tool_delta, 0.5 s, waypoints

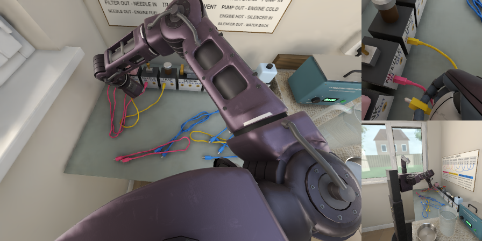R -212 448 405, -42 71 56, 77 60 -18, 2, tips 16 29 89, 16 49 91, 5 38 53, -8 36 47, -18 35 43. Base. Head -19 62. Camera 516, 0 88 47, 100 0 0

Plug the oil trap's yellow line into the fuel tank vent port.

R485508541511492494498t501519489i504482488m500500500r500500500l500500500 B500500500 E501500
